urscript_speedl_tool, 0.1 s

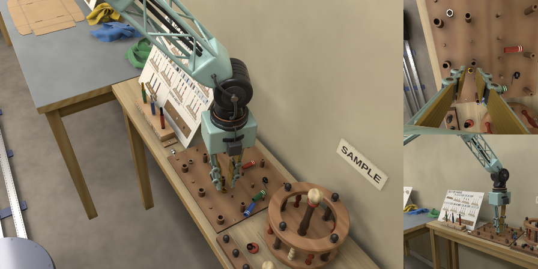R 63 814 628, 0 100 0, 97 0 25, 25. Camera 869, 0 71 71, 100 0 0

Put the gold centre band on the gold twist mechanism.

speedl(in_tool([0.000, 0.003, 0.067, 0.00, 0.00, 0.00]), a=5)
rq_move(218)
